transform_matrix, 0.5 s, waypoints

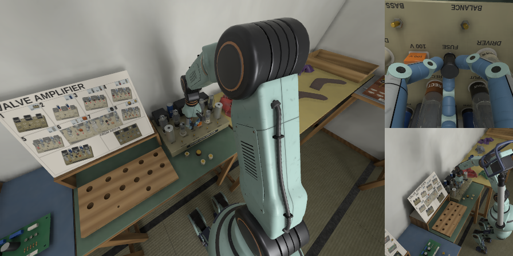R 451 -78 93, -1 0 -100, 45 89 -1, 20, tips 0 -17 146, 17 8 146, -15 9 146. Base. Camera 43 170 629, 55 -34 -77, -52 -85 0
matrix: -0.892 0.452 -0.010 0.451 0.452 0.892 -0.004 -0.078 0.007 -0.008 -1.000 0.093; gripper: 0.020; thumb: 0.000 -0.017 0.146; index: 0.017 0.008 0.146; middle: -0.015 0.009 0.146
base: 0.000 0.000 0.000

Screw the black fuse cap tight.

matrix: -0.991 0.137 -0.007 0.451 0.137 0.991 -0.001 -0.078 0.007 -0.002 -1.000 0.094; gripper: 0.029; thumb: 0.000 -0.022 0.147; index: 0.022 0.011 0.147; middle: -0.020 0.011 0.147
